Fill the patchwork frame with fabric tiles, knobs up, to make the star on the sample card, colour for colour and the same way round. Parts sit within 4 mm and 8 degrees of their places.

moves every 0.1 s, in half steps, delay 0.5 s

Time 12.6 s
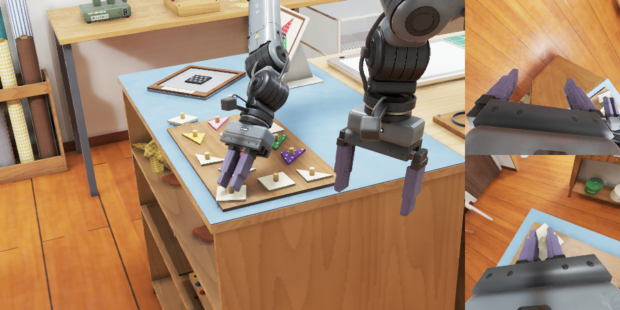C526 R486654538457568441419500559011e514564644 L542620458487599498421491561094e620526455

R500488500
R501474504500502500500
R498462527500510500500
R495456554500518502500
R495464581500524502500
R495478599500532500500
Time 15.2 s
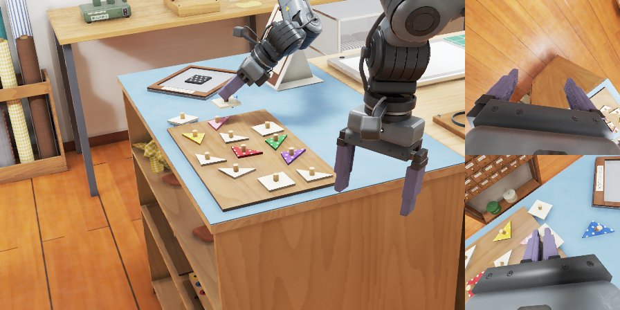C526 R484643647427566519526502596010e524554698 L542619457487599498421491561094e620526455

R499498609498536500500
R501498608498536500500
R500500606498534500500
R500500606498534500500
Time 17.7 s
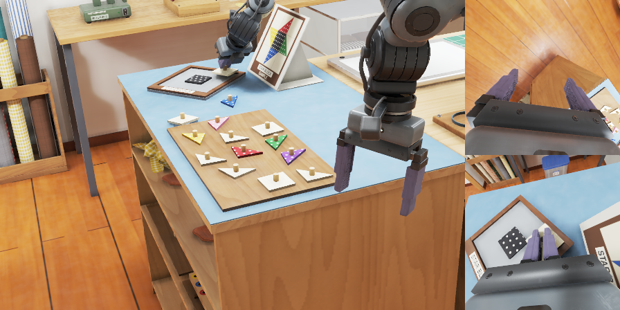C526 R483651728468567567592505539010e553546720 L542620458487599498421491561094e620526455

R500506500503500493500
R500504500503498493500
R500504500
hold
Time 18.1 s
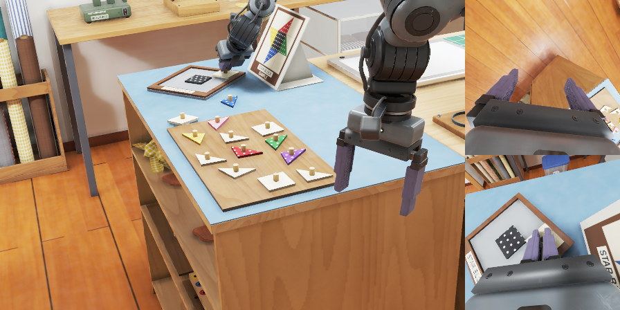C526 R484653728468567566592505540010e553547720 L542620457487599498421491561094e620526455

hold
R500502500500500500510
R500502500500500500508
hold
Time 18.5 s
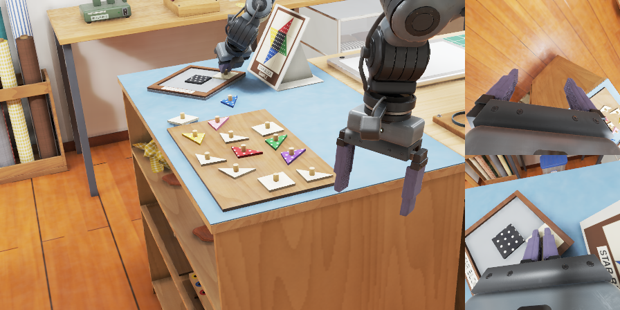C526 R483654728471568567592500540010e553548719 L542619457487599498421491561094e620526455

hold
R500500500
hold
hold
hold
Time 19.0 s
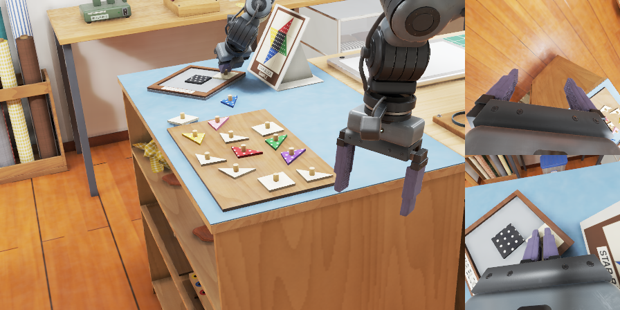C526 R483654728471568567592500540020e553549719 L542620458487599498421491561094e620526455

hold
R500486500
R501470496
R503458475500494500500
R509456447500484498518
R513466419500478500500
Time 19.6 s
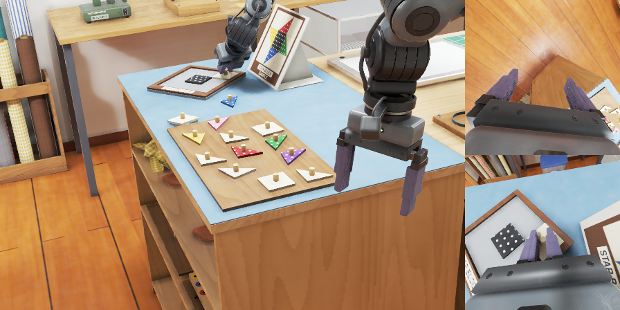C526 R483654728471568567592500540018e553549719 L542620458487599498421491561094e620526455

R516482404500474500500
R516492403498472500500
R517498406498474500500
R516500413500476498500
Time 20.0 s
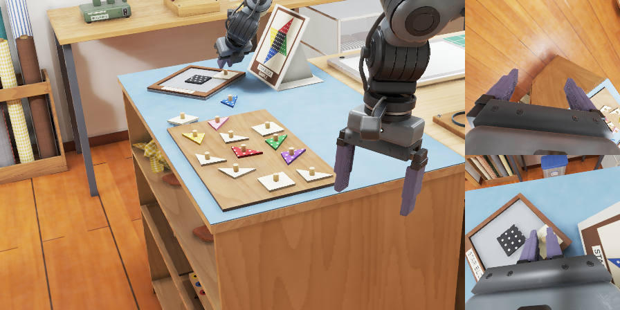C526 R484647724468568566590500543018e553543723 L542620458487599498421491561094e620526455

R516502413500476498500
R517502415500476500500
R517502415500476500500
R518502412500476498500
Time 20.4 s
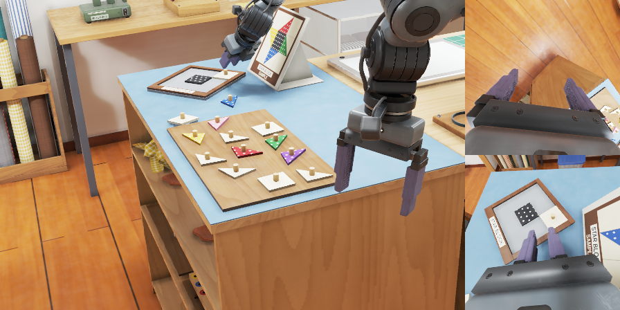C526 R487643703456569558580500560036e544539722 L542620457487599498421491561094e620526455

R519502406500474498500
R521502397500472500500
R520502393500470500500
R519500396502470500500
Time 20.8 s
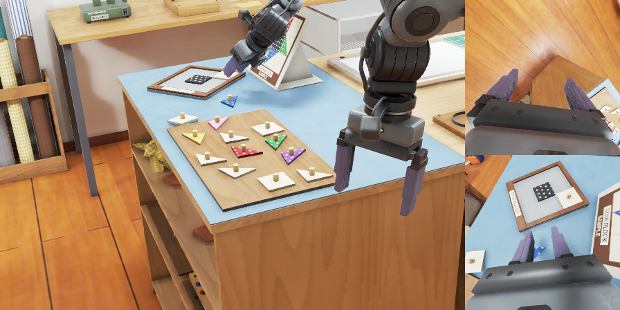C526 R491643684446569548567500574036e530541714 L542620458487599498421491561094e620526455

R521500397502470498500e452518402
R521502395500472498500e468518409
R522502393500472498500
R520500391500470500500
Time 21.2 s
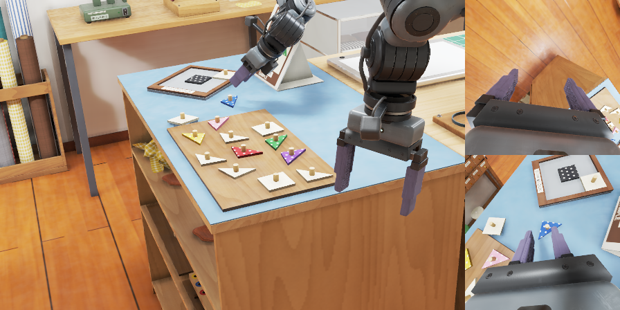C526 R495643661438570536550501586036e512544696 L542620458487599498421491561094e620526455

R522502393500470500500
R522500393500470498500
R520500393500470498500
R520500393500472498500
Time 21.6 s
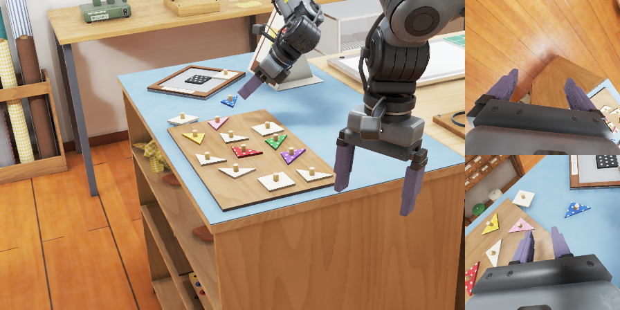C526 R499643638432570521530500596036e503547675 L542619458487599498421491561094e620526455

R522500391500472498500
R522500391500470498500
R522500393500470498500e519526465
R520500393500470498500e524528468
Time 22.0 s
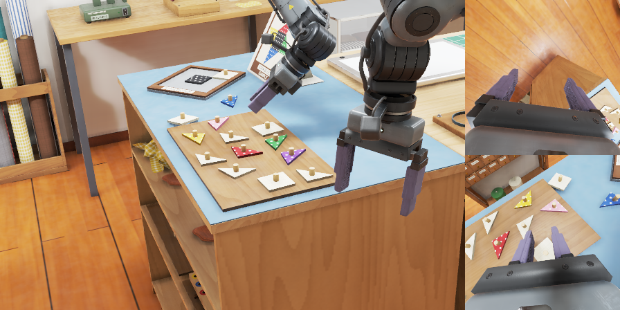C526 R503643614429570505507500600036e502550661 L542620457487599498421491561094e620526455

R522502393500470498500e527528472
R520500393500470500500e527526472
R520500400500472500500
R520500410500474498500
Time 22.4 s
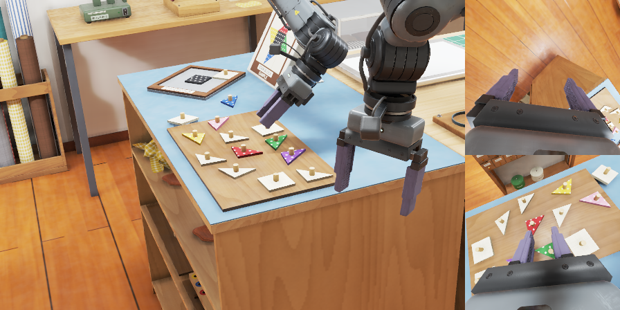C526 R508643590430571489485500599036e505555652 L542620457487599498421491561094e620526455

R514500430500480498500
R510500451498486498500
R507500474498490500500
R502500491500496500500
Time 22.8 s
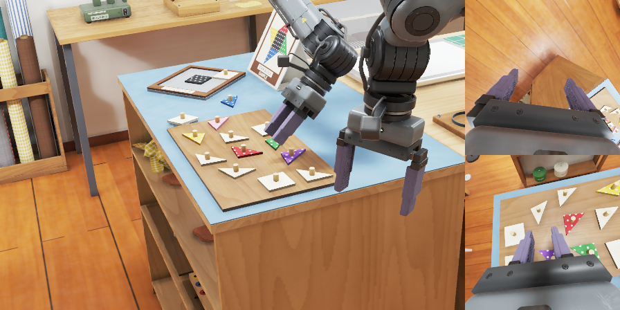C526 R512644566435571475463499593036e511561645 L542620458487599498421491561094e620526455

hold
hold
hold
hold
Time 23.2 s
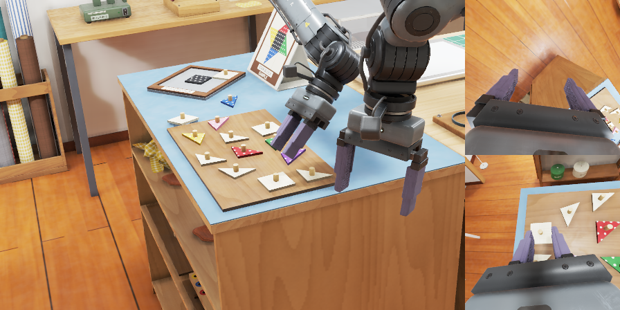C526 R515644552439572466451500587036e514563641 L542619457487599498421491561094e620526455

R493510495
R486522493
R483530489
R481532490
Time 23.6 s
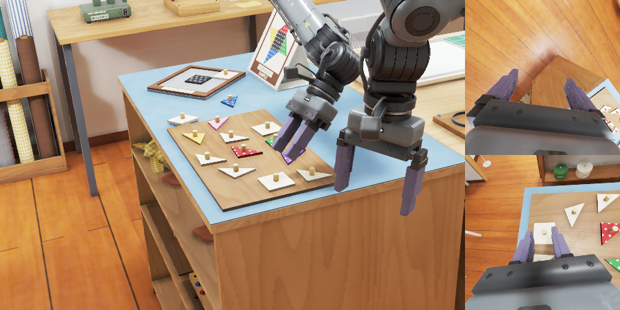C526 R515644552440572465450500587036e514563641 L542620458487599498421491561094e620526455

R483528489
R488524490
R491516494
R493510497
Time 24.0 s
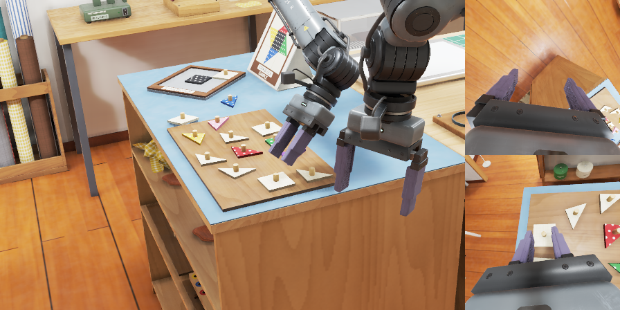C526 R512648550440572466450500587036e516564641 L542620458487599498421491561094e620526455

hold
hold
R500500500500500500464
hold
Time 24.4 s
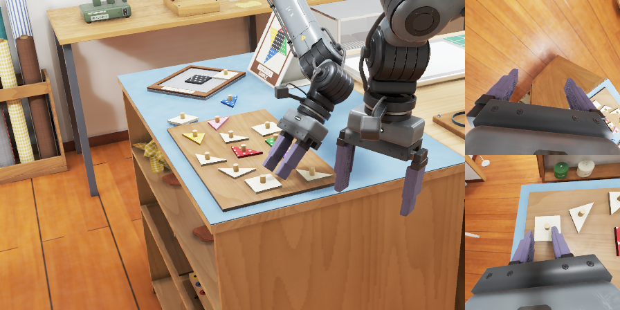C526 R509653548440572465450500587036e519566639 L542620457487599498421491561094e620526455

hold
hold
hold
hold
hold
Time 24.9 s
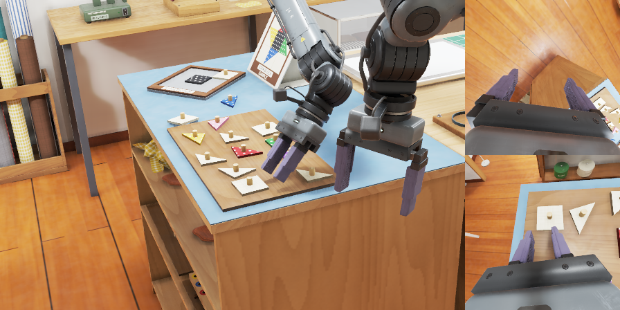C526 R509654548440572466450500587036e519566639 L542620458487599498421491561094e620526455

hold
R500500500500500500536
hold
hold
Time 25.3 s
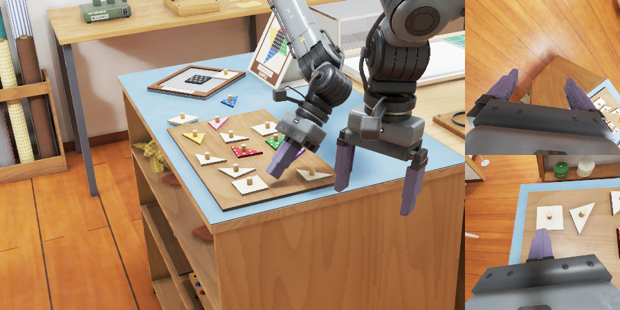C526 R509654548440572466450500587000e519566639 L542620458487599498421491561094e620526455

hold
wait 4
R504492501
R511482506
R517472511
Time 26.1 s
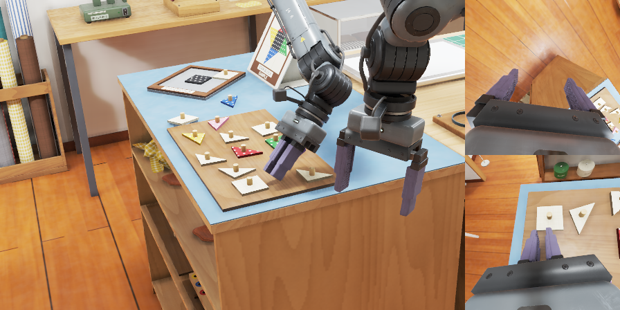C526 R509654548440572466450500587031e519566639 L542620458487599498421491561094e620526455

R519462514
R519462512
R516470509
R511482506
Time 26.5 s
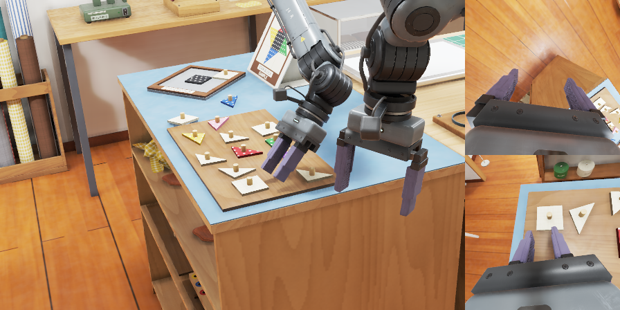C526 R510653548440572465450500587036e518566640 L542619457487599498421491561094e620526455

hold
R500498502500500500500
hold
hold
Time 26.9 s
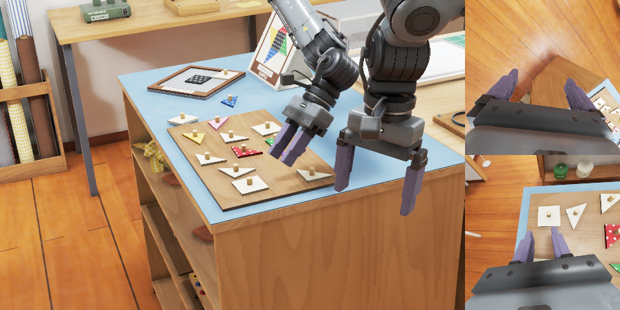C526 R514645551440572465450500587036e514563641 L542620458487599498421491561094e620526455

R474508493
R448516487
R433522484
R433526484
